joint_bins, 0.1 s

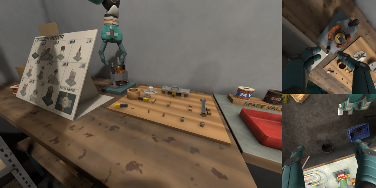R joints 79 111 -53 131 113 -88 -47, 304 -357 195, 0 0 -100, 0 100 0, 126, tips 0 -75 146, 12 74 147, -12 74 147. L joints 122 95 -119 89 -72 80 -21, 438 511 150, -3 6 -100, 86 -51 -6, 42, tips 0 30 146, 12 -29 147, -12 -29 147. Torso joints 469. Base. Head 44 23. Camera 174 65 195, 66 65 -38, 70 -71 0

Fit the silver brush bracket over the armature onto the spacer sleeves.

128 128 128 128 128 128 128 255 128 128 128 128 128 128 128 128 128 132 125 131 126 131 133 138 108 128 128 128 128 128 128 128 128 128 128 128 128 128 128 128
